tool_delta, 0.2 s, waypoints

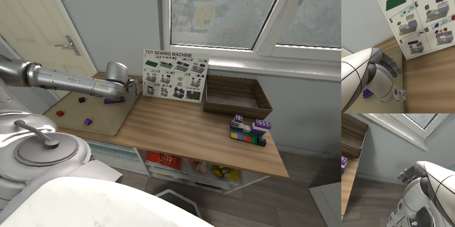R 596 285 105, 0 100 0, 63 0 78, 104, tips 9 -10 133, 25 112 135, 7 113 135, -11 113 131. L -215 436 526, 1 100 -1, 17 -1 -99, 41, tips 14 -22 134, 25 -80 135, 7 -79 136, -11 -43 71. Base. Head 24 48. Camera 533, 0 74 67, 100 0 0

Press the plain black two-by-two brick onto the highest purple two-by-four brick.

R499501501500500500500 L446482500500501503501t500501499i501500500m500500500r500500499 B500500500
